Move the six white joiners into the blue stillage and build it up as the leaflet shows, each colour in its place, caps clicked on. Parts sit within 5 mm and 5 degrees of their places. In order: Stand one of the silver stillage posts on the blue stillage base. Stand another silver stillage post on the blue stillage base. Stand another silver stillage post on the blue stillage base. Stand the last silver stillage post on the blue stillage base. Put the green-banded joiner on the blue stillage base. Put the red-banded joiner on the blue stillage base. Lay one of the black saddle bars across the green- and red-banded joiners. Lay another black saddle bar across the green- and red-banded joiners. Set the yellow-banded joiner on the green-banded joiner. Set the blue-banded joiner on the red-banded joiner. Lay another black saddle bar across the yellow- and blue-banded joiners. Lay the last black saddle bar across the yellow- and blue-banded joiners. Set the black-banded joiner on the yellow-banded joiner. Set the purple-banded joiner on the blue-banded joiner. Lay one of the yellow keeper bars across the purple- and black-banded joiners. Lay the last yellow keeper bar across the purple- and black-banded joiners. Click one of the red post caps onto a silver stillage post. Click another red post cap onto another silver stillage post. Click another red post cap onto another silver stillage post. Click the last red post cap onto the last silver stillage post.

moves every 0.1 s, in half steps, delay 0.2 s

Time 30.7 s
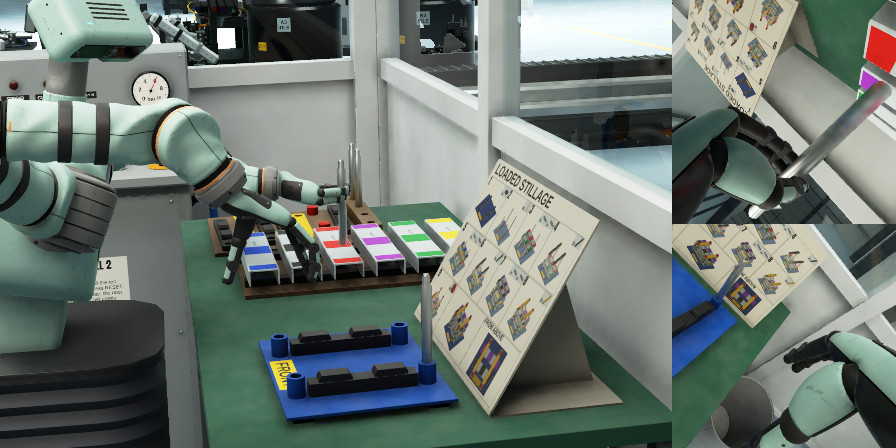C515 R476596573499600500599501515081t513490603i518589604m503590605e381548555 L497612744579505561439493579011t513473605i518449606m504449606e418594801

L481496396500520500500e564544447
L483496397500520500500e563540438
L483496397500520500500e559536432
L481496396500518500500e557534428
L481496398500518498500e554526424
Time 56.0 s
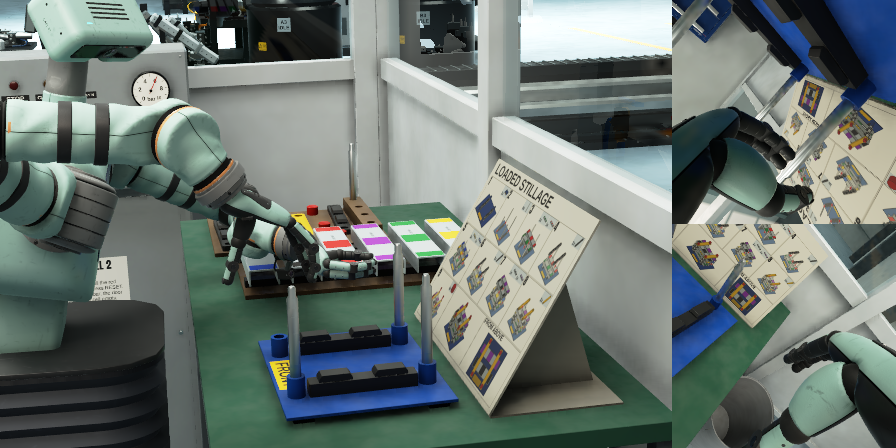C515 R476596572500600501599500515081t513490603i518589604m503590605e381547555 L507622676599507511490488599028t512481605i517441605m504441606e447620765

L497456600500482498500
L495458600500482500500
L495460600498480500500
L497464602498480498500e458464559
L496468604500480498500e451458561
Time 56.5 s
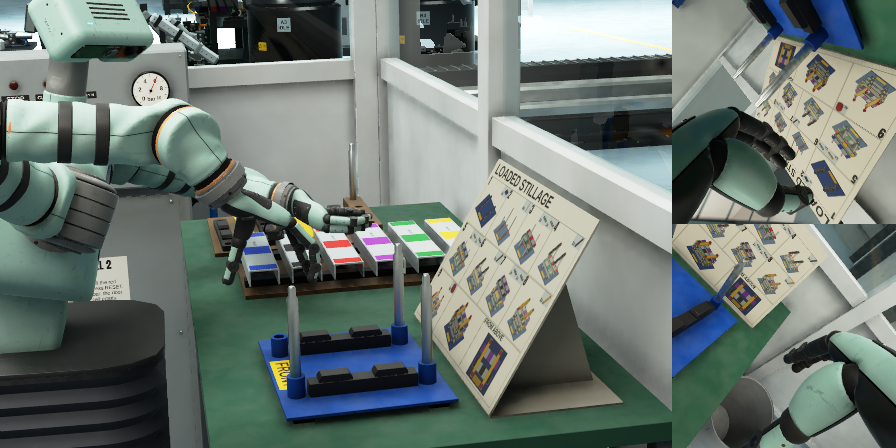C515 R476596572499600501599500515081t513490603i518589604m503590605e381548555 L506612701596507526475489596028t512481605i517441605m504440606e440614779

L496476606500480500500e444462556
L496486606498480500500e436466551
L494494606500480498500e435468545
L494500606500480498500e433468539
L496508606500480498500e435470533
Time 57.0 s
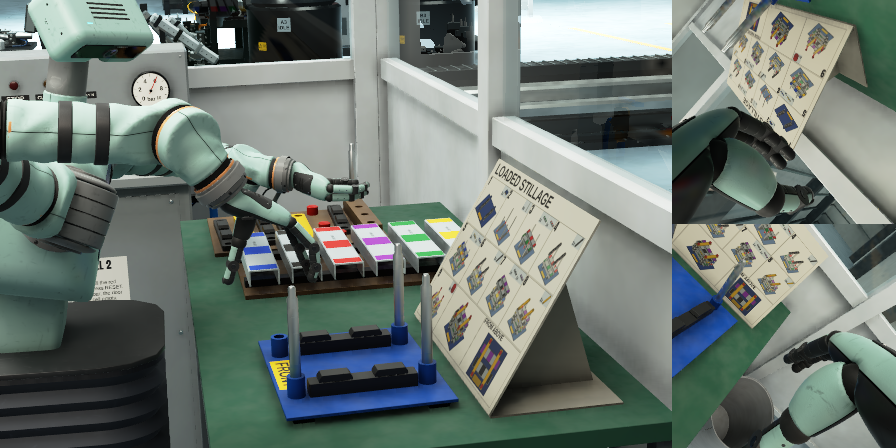C515 R476596573500600501599500515081t513490603i518589604m503590605e381548555 L505606733589506544456490589028t512481605i517441605m504440606e421601798

L496512604500480498500
L496516604500480500500
L496516604500482500500
L497516602500482498500
L497516602500480498500
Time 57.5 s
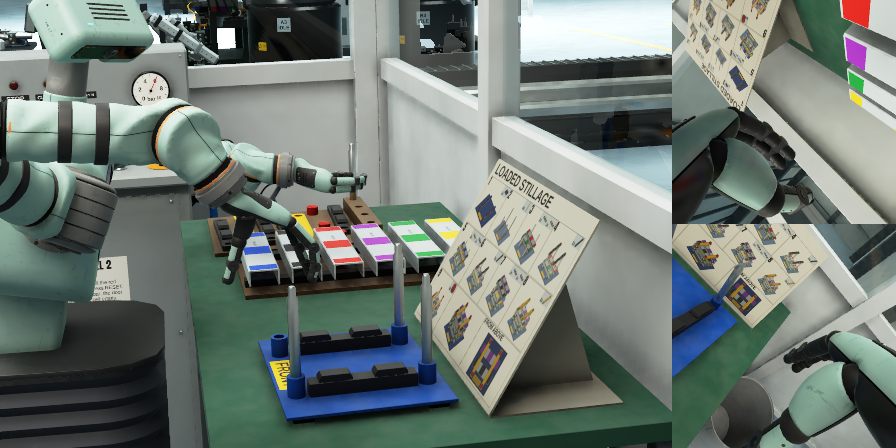C515 R476596573500600501599500515081t513490603i518589604m503590605e381548555 L504611763580506559441490580028t512481605i517441605m504440606e403593806

L496518604500480500500
L496518604500482500500
L495516602500482498500e478480502
L495516602498482498500
L497516602498480500500
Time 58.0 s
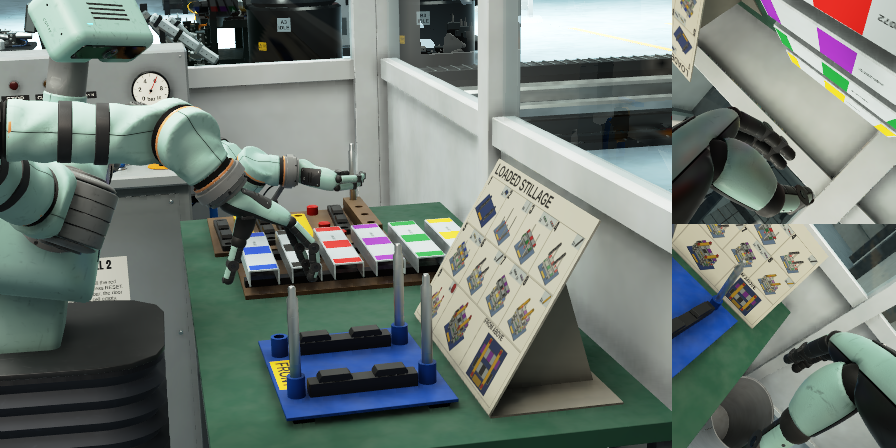C515 R476596573500600501599500515081t513490603i518589604m503590605e381548555 L503616789570506571430491570028t512481605i517441605m504440606e395589807

L497516602500480500500
L497516602500482500500
L497518602500482500500
L497516602500480500500
L495516602500480498500
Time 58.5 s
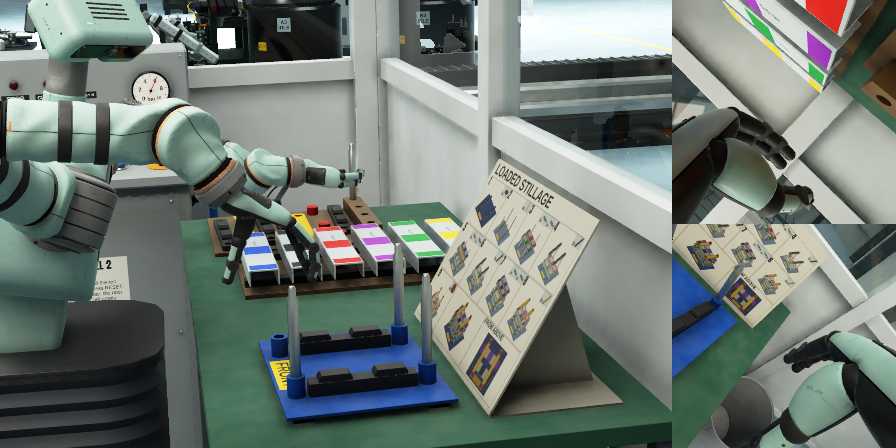C515 R476596573499600500599500515081t513490603i518589604m503590605e381548555 L502621818557506582418492557028t512481605i517441605m504440606e391587807

L497516602500482498500
L497516602500482500500e522524498
L497516596500482500500
L498514588498484498500
L498512580498486500500
